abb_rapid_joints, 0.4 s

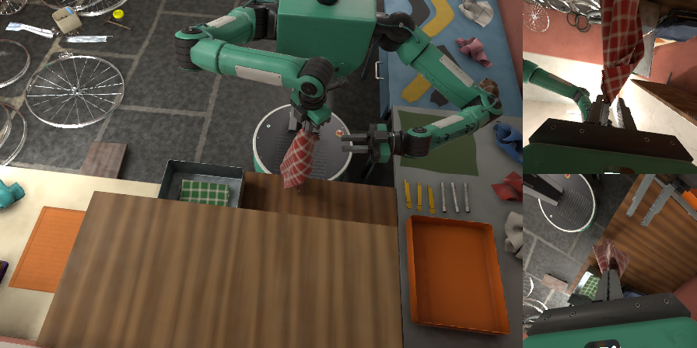R joints 117 20 -88 87 -65 101 -63, 552 -28 423, 0 0 -100, 72 70 0, 2. L joints 60 55 -54 114 139 -38 123, 543 95 353, 9 -99 -7, 100 9 0, 27. Torso joints 578. Base. Camera 1161 -70 1277, -46 -7 -88, -13 99 -1
T_ROB_R: MoveAbsJ [116.7,19.5,-88.0,87.5,-64.9,101.3,-63.4], vmax, fine, tool0;
T_ROB_R: g_MoveTo 1.8;
T_ROB_L: MoveAbsJ [60.3,55.2,-53.7,114.2,139.1,-38.3,123.2], vmax, fine, tool0;
T_ROB_L: g_MoveTo 26.7;
Set_torso [577.9];
Set_base [0.0,0.0,0.0];

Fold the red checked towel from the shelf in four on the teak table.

T_ROB_R: MoveAbsJ [116.7,19.5,-88.0,87.5,-65.0,101.3,-63.5], vmax, fine, tool0;
T_ROB_R: g_MoveTo 0.0;
T_ROB_L: MoveAbsJ [60.7,55.5,-58.9,120.9,131.8,-25.8,128.7], vmax, fine, tool0;
T_ROB_L: g_MoveTo 23.7;
